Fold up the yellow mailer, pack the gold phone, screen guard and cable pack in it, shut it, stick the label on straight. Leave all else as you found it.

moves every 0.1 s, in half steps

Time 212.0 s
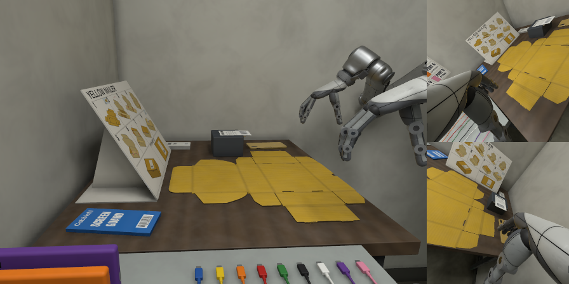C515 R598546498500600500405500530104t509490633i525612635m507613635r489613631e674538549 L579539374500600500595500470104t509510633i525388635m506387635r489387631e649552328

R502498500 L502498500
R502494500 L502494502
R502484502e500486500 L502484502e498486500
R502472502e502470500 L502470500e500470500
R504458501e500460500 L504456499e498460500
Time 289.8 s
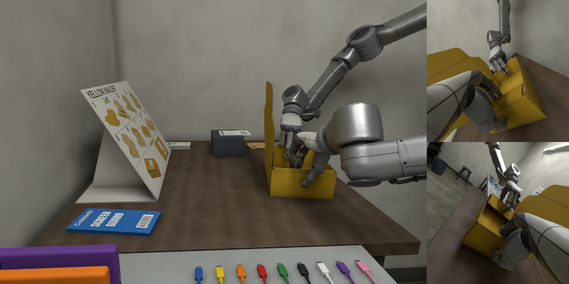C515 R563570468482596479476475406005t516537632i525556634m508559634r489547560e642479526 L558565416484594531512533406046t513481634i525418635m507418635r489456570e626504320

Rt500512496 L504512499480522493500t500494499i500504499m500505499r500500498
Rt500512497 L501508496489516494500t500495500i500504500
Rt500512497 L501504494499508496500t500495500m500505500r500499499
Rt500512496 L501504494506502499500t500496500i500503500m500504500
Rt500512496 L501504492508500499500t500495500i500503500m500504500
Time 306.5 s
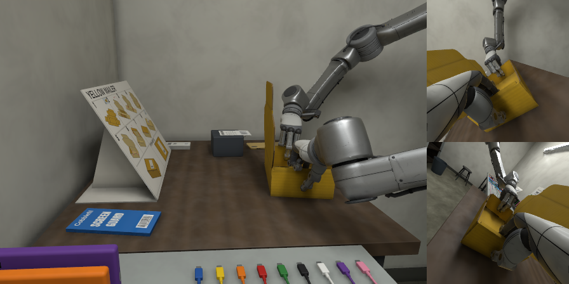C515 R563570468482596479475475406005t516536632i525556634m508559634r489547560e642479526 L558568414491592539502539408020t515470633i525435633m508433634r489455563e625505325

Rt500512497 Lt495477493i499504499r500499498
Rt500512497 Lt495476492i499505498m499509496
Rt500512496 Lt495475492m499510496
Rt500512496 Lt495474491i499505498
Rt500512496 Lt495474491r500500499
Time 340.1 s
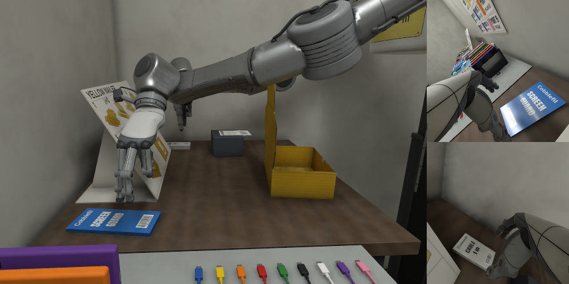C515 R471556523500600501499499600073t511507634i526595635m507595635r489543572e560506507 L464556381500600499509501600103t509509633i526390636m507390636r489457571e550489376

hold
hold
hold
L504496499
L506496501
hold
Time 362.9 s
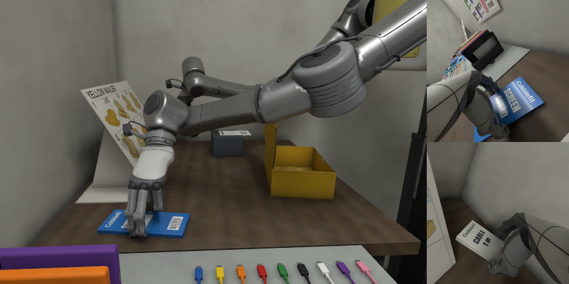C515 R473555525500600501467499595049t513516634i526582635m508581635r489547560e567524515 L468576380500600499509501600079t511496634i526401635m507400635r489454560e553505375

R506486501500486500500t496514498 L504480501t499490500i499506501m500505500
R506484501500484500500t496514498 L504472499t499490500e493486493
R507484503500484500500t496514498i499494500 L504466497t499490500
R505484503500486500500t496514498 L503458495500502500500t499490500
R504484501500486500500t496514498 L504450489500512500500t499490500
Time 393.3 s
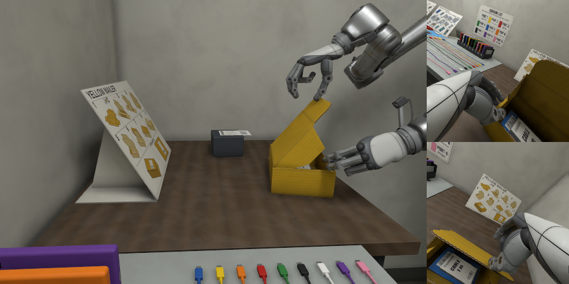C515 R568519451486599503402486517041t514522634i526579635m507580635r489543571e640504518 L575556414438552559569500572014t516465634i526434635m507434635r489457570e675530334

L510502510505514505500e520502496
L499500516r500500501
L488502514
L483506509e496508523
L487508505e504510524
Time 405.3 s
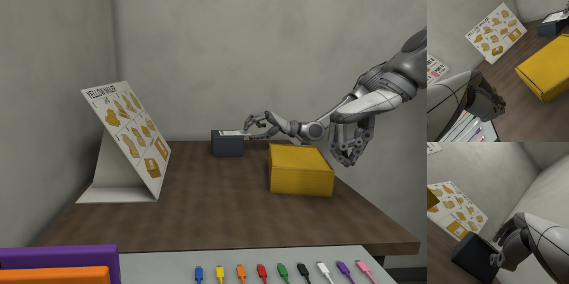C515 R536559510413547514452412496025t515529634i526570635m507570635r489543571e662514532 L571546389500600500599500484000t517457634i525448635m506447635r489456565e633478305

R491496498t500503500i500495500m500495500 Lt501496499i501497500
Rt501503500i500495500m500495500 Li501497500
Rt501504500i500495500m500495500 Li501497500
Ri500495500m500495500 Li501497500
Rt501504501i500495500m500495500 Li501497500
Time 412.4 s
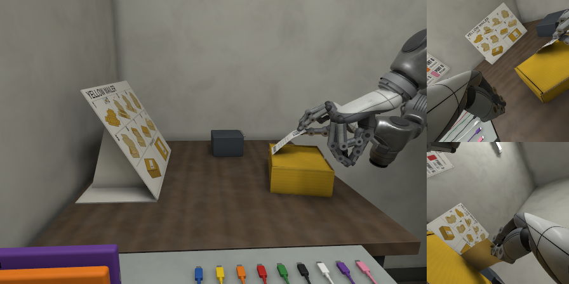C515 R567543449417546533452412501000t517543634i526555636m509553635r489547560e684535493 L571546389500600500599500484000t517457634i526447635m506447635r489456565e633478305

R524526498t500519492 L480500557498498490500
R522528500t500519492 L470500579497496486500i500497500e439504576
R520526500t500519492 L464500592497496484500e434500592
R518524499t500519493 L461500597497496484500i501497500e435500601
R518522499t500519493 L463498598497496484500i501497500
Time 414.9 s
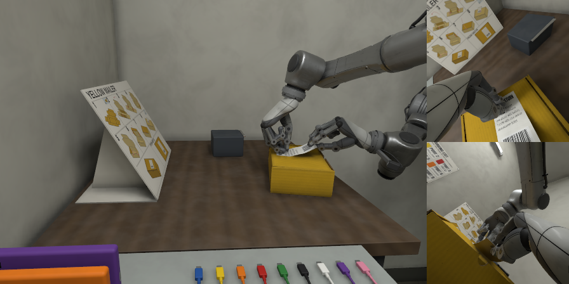C515 R575554448417546531451413500000t517543634i526555636m509553635r489547560e688536495 L553558450531595497595469491000t517458634i526448635m506447635r489456565e607484373

Rt499519492 L518506497
Rt499519492 L530506495
Rt499519493 L535506492
Rt499519493 L535506492
Rt499519492i498493497 L531504494
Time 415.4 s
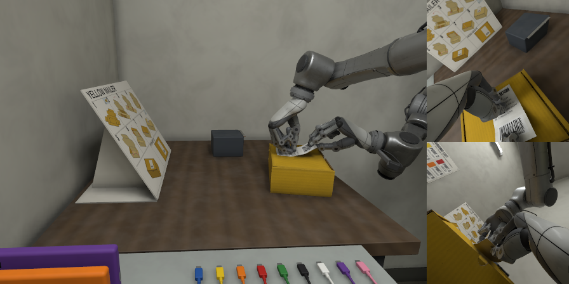C515 R575554448417546531451413500000t517543634i526555635m509554635r489547560e688536495 L559558449530595498595470491000t517457634i526448635m506447634r489456565e608486369

Rt499519492 L526506495t501493497i500499499m500502499e501502492
Rt499519492 L520508496t503487495i499502498m500504498r500499499
Rt499519493 Lt503485495i499503498r500499498
Rt499519493 Li499503498m500504498r500499497
Rt499519493 Li499503498r500499497
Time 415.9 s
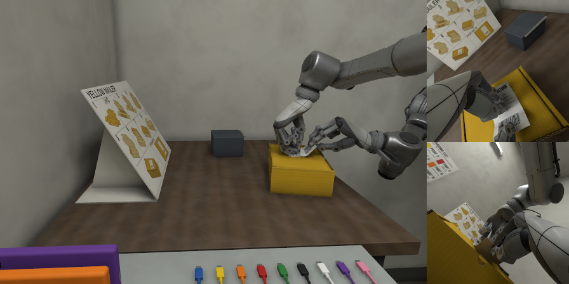C515 R575554448417546531451413500000t517542634i525554635m509554635r489547560e688536495 L562558449530595498595470491000t518456634i526448635m506449634r489455563e608486367

Rt499520493
Rt499512496i499496499m497492496 Lr500499498
Rt500502499i500499499m499499499 Lt502488496i499502498m499502498
R500496500500500500500t500499500i500501500m501500500 Lt501497499i500498500m500498500r500499498
R500494500500500498500m501501500 Li500497500m500498501r500501501
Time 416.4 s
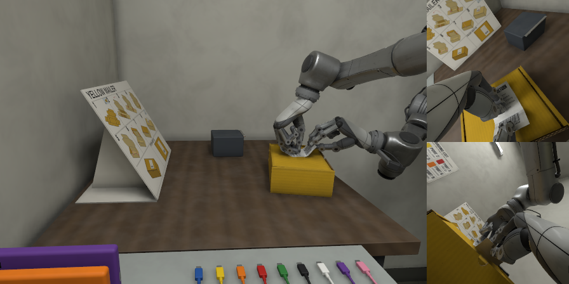C515 R575554448417547531451413500000t517541634i526555635m509555636r489547560e688536495 L562558449530595498595470491000t517457634i525449635m506448633r489453560e608486367

R502492500499500494500t500500499i500501500 Li501497500r500501503
R502490500498500490500t500500499i500502500m500501499 Li501497500r500502504
R504488499497500486500t500498499i500504500m501504499 Lt501496499i501496501r500501503
R508486499496500478500t499495499i500509500m500510500r500498504 L506504497i501496501m500501500r500501502
R512486500495500472500t499495499i500509500m500511500r500499505
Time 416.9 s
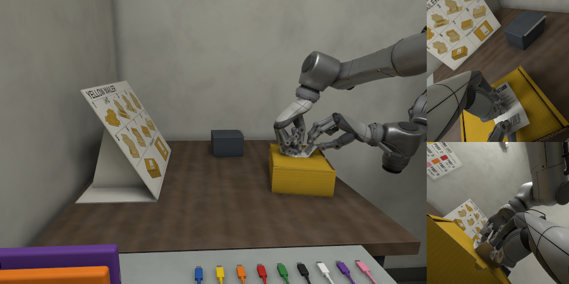C515 R575552448423557530441419502010t516533635i525559635m510559635r489546561e692537493 L562558449531595498595469491000t517458634i525449634m507447635r489455564e608486367

R514488499495500470500m499508501r500499506e522502478 Lt501496498i502495501r500500501
R518490497495500472500t500500499m498503501r500499506e510500486
R520492496498500478500m498501500r500499505e504500491 Li502495501
R522494496499500482500r500498504e505502493 Lt502492498i501498500m500501499
R526494495497500484500t500501500e504502497 Lt503486496i500500499m500504498r500500499
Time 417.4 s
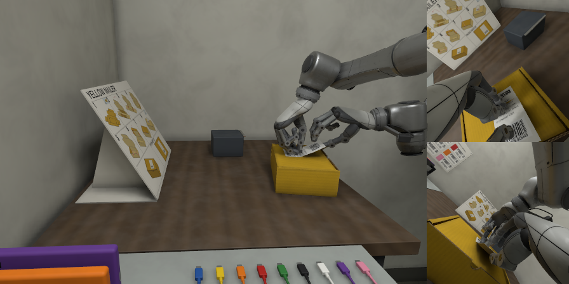C515 R579551447438574527424435504020t515531634i526566635m507567635r489544570e696538490 L562558449531595498595469491000t517459634i525450634m506448634r489455565e609486367

R536492499497500484500i500501500e506502509 Lt503484495i499500499m500504497r500499497
R553486511498502480500r500500501e509500529 Lt503484495i499500499
R559480534496502478500e504496554 Lt503484495i499501499m499503498r500499497
R549476566496500478500t500501500e507492572 Lr500499498
R532478588498500480500t500502500e515492568
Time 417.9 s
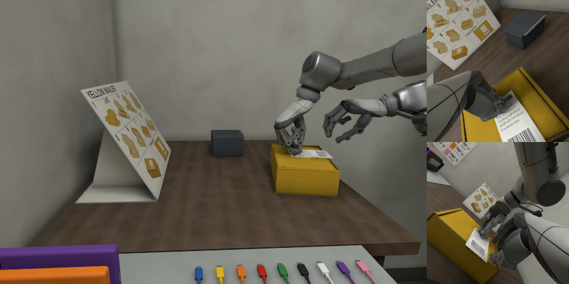C515 R592548455452584525414449506020t515531634i526567635m507567635r489543571e699537501 L562558449531595498595469491000t517457634i525449634m506449633r489454561e609486367

R523480589499502484500t500503500e517492558 Lt503484495
R517484568498502488500e512492545 Lt502491497i500499500m501500500r500499498
R510490533e504496522 Lt501496498i501496500m501498501r500500499
R504496509e499498504 Lt501496499i501496501r500501503
R500498500502500500500e496500499 Lt501495498r500502505
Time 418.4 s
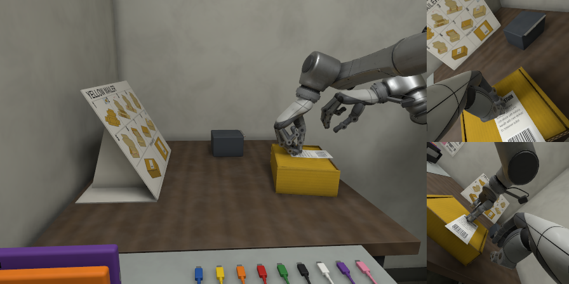C515 R596545469460589523410457507017t516534634i526567635m507567635r489543572e702536511 L562558449531595497595469491000t517458634i525449634m507448634r489454560e609486367

Lt501495498
Lt501495498i502495501r500501502
R502498500
L506504499t501496499i502495501r500500501
L524502500500498500500r500500501
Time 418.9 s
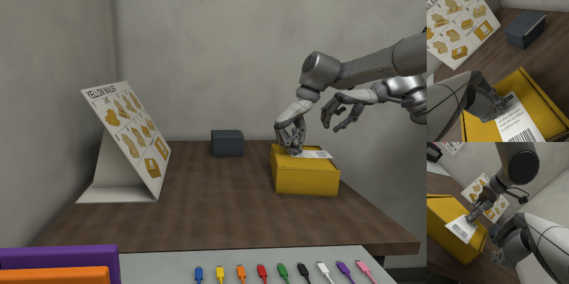C515 R596545469460589524410458506017t516534634i526567635m507567635r489543572e702536511 L562558449531595497595469491000t517459634i525449634m507448634r489455565e609486367

L549502503500496500500i502494501
L565504498500496500500i501495500
L570504493
L571506489i501497500
L565506486e510512478
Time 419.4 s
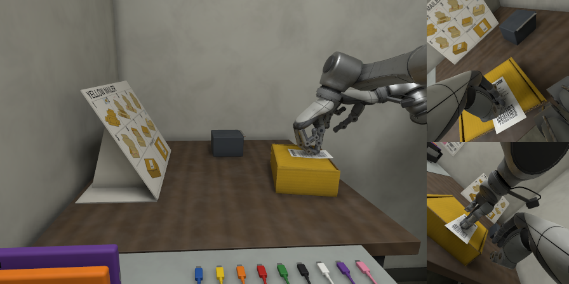C515 R596545469460589524410458506017t516534634i526567635m507567635r489543572e702536511 L577558448530595499595470493000t517457634i526445634m507447634r489455565e612491362

L544504476
L522506463
L490508467
L461506479
L442504494
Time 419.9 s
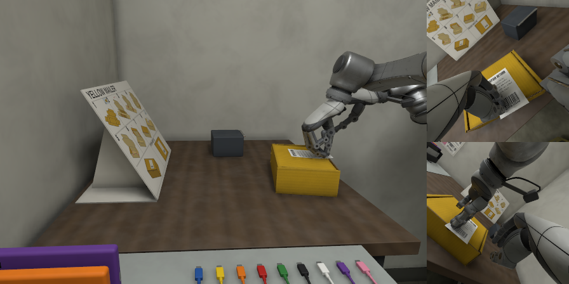C515 R596545469460589524410458506017t516534634i526567635m507567635r489543572e702535511 L579558442530595499595470493000t517457634i526447634m507447634r489455565e612490356

L432502504
L428498509
L433498510e485480537
L448500518e487482541
L468500526
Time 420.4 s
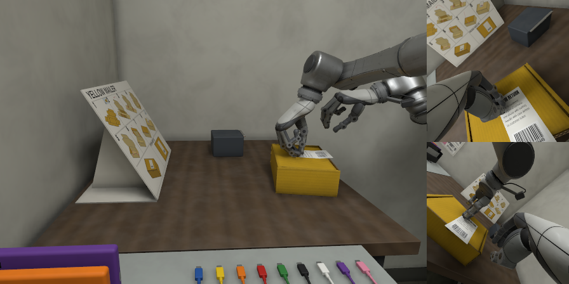C515 R596545469460589524410458506017t516534634i526567635m507567635r489543572e702536511 L561558445531595498595469493000t517458634i525448634m507447634r489455565e609485365

L487500539
L503502548
L519502545
L530502533
L547504514
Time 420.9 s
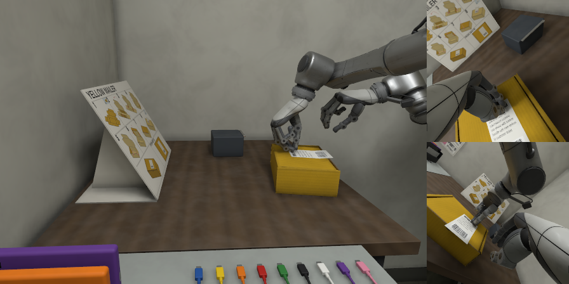C515 R596545469460589524410458506017t516534634i526567635m507567635r489543572e702536511 L562558455531595498595469494000t517457634i526447634m507447634r489455565e609486374

L565504498
L573506489e509518470
L577506486e509516472
L573506489e510518478
L565504490
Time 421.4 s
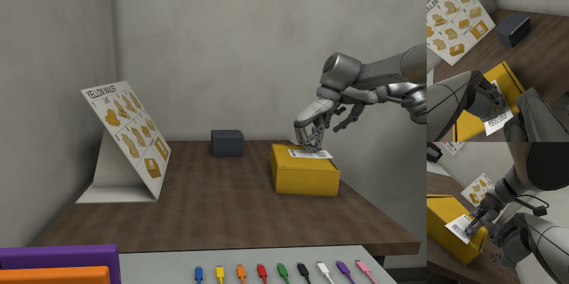C515 R596545469460589524410458506017t516534634i526567635m507567635r489543572e702536511 L579558454530596499595470493000t517457634i526446635m507447634r489455565e611490367

L547488491t501497499
L531470494i500499500
L514470497i499501500
hold
L504496499
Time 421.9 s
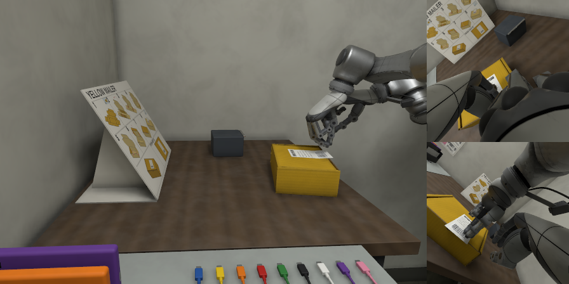C515 R596545469460589524410458506017t516534634i526567635m507567635r489543572e702536511 L586554453530595499595470493000t517456633i526444635m507447634r489455565e611490364

hold
Lt501497500
Li500502499
L502498498
L501498496
hold
Li499502500
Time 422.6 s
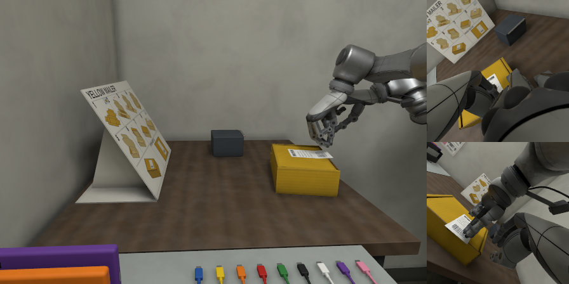C515 R596545469460589524410458506017t516534634i526567635m507567635r489543572e702536511 L586554453531595498595469494000t517456634i527445635m507446635r489455565e611490364

hold
Lt501497499i499502499
L501496492
L497490474i499502499
R504500497499500506500 L488486455506500499500
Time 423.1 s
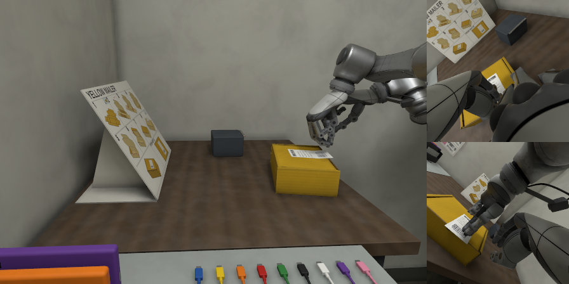C515 R596545469460589524410458506017t516534634i526567635m507567635r489543572e702536511 L586553451530595498595469494000t518456634i526445635m507446635r489455565e611490361

R509504492497498519500 L473484442516500497500e504490424
R512508488496496531500 L464486436526500495500t501496499e512490408
R514512485494494536500 L459492441530500495500e520496411
R515514483495492538500 L458500449532500496500e527502424
R513516483495492538500 L459508455530500497500
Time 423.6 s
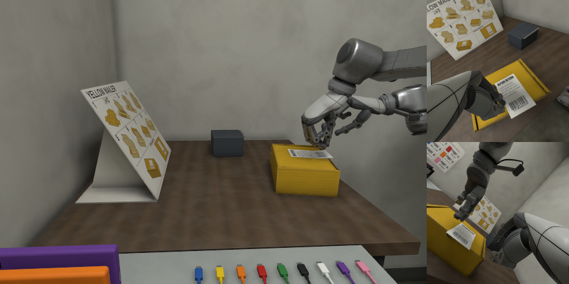C515 R597546466438576519424436505017t516534634i526567635m507567635r489543572e712535514 L576551436534592519594468486000t518456634i526445635m507446635r489455565e616489340

R513518481494492536500 L467516463524500496500
R511520480494492536500 L480524479516498497500
R509526474494492536500 L492526491
R503538461496492531500 L500522498502500502500
R493546448496494523500 L502516502
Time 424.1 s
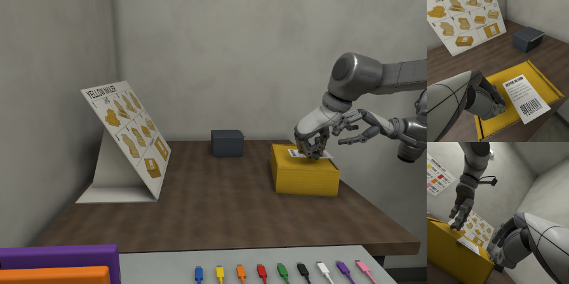C515 R598552458416553511448415505017t516534634i526567635m507567635r489543572e710534517 L571556431536588530593468483000t518456634i526445635m507446635r489455565e620491334

R477548443 L502512500
R468538449 L502506500
R464520468
R466506490
R474500501
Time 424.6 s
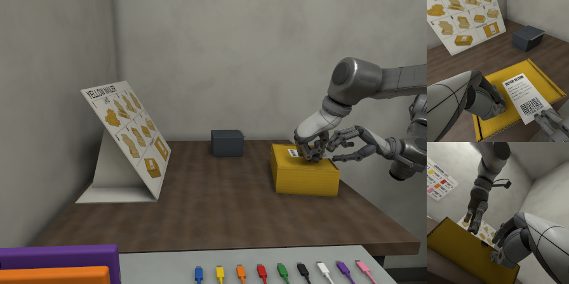C515 R590561448413548510452412505017t516534634i526567635m507567635r489543572e699536507 L571558431535589530593469483000t518456634i526445635m507447634r489455565e621492334

R482498503
hold
hold
hold
hold
hold
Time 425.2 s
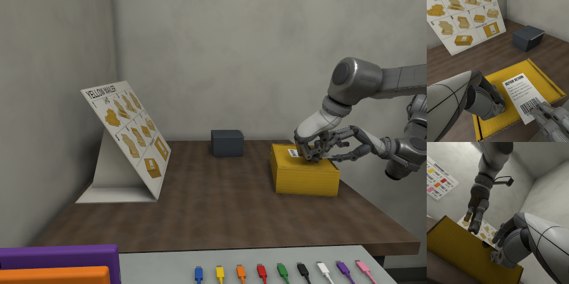C515 R587561448413549509451413505017t516534634i526567635m507567635r489543572e697536507 L571558431535589530593469483000t518456634i526445635m507447634r489455565e621492334

R500492502 L502500500
R500488500
R500486500
R500488502
R500488502t500501500
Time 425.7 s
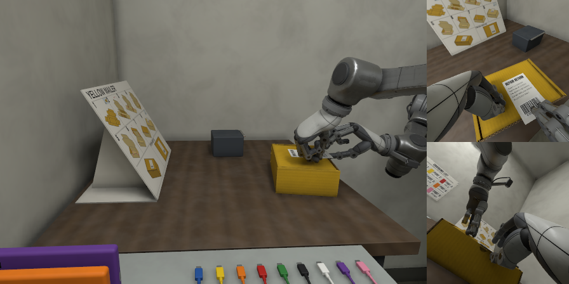C515 R587558448413549509451413505019t515532634i526567635m507567635r489543572e698536507 L571558431535589530593469483000t518456634i526445635m507447634r489455565e621492334

R500486502
R498486500t501504500 Lt501495500
R496486501t501506499
R496488501t501506499
R494490501 Lt500498499i500502499m500500501r500501501
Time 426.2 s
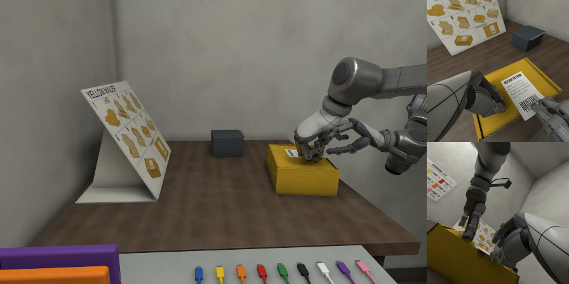C515 R586555448413549509451413505016t516535634i526567635m507567635r489543572e698536507 L571558431535589530593469483000t518455635i526445636m507446635r489455565e621492334

R492492501 Li500501499m500499500r500501503
Lr500501504
Rt500501500 Lt501496499i499502499m499500500
Rt500500501 Lt501495499i499503499m500501500r501500500
Rt500499500 Lm500501500r500499498
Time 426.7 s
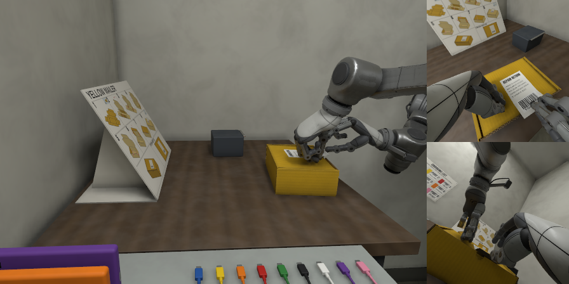C515 R585554448413549509451413505014t516537634i526567635m507567635r489543572e697536507 L571558431535589530593469483000t518455635i526444635m507446634r489456569e621492334

Rt500499500 Lt501496499
Rt500499500 Lt501497499
Rt500499500
Lr500501501
Rt500499500
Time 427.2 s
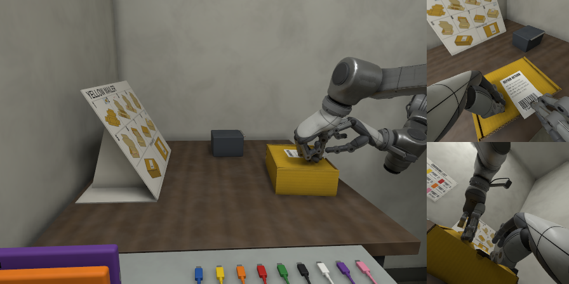C515 R585554448413549509451413505016t516535634i526567635m507567635r489543572e697536507 L571558431535589530593469483000t518455635i526444635m507446634r489456567e621492334

hold
hold
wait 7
Rt500501500
hold
hold
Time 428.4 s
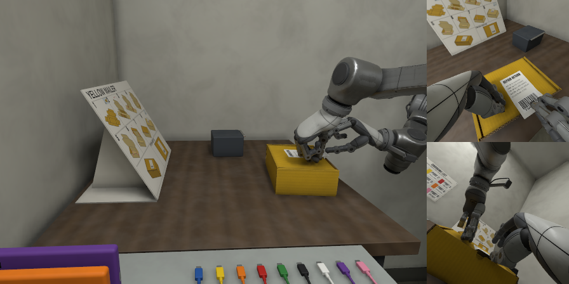C515 R585554448413549509451413505017t516534634i526567635m507567635r489543572e697536507 L571558431535589530593469483000t518455635i526445635m507446634r489456568e621492334

hold
hold
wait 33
R508504497500492502500t500500501 L502502502
R511510492500486502500
R510518486500490500500 L504502501
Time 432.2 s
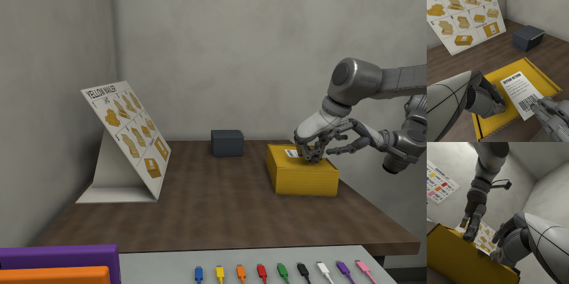C515 R586556448413548505452412502017t516534635i526567635m507567635r489543572e697535510 L571558431535589530593469483000t518455635i526445635m507448634r489456568e621492334

R503522481 Lm500499501
R497520482t500499499
R494512487 L502502500
R497506494
R500500500 Li499502500
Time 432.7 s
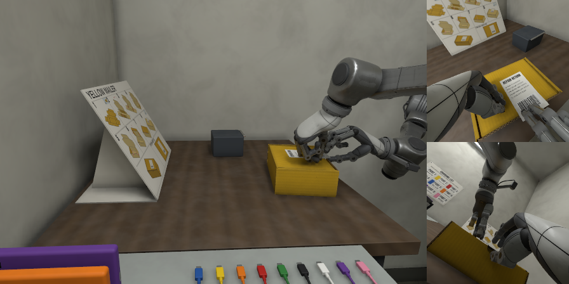C515 R585560444413549504452413502017t516534634i526567635m507567635r489543572e694535507 L571558431535589530593469483000t518455635i526445635m507448634r489456568e621493334

hold
hold
Lt500497500
Lr500500501
Lm500498501
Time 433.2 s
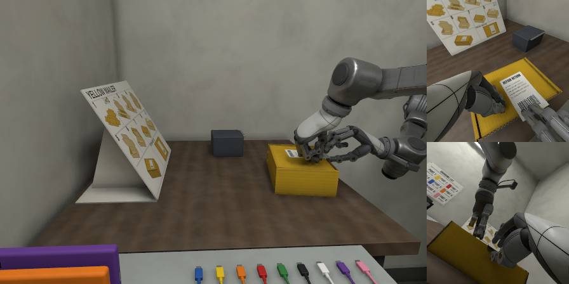C515 R585560444413549504451413502017t516534634i526567635m507567635r489543572e694535507 L571558431535589530593469483000t517455636i526445636m507448634r489456569e621493334

Lt500498499i500501499r500500502
hold
Lr500500502
Lt501496499i499502499m500499501r500500501
Lr500500499
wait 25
R502500502
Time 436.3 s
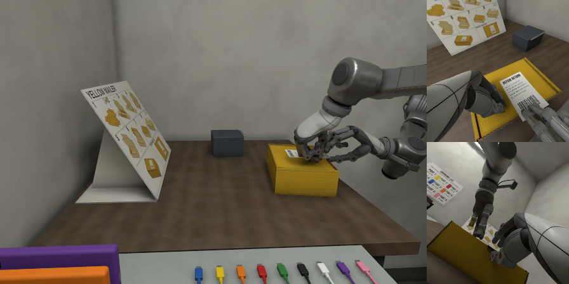C515 R585560444413549504451413502017t516534634i526567635m507567635r489543572e694535507 L571558432535589530593469483000t518455635i526444635m507448634r489457569e621493334

R504504511500502500500
R506506521500506500500 L504504499
R502504524
R501502518
R500500510
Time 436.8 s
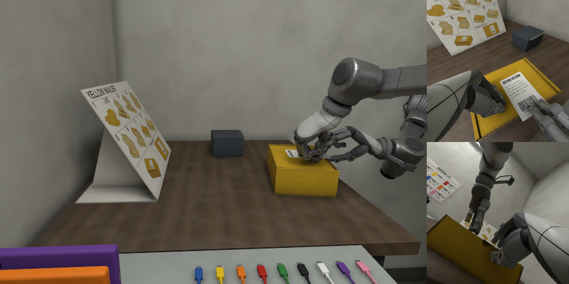C515 R586561448413549506451413503017t516534634i526567635m507567635r489543572e695535509 L571558432535589530593469483000t518455635i526444635m507448634r489457569e621493334

hold
hold
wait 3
R502498498
hold
hold
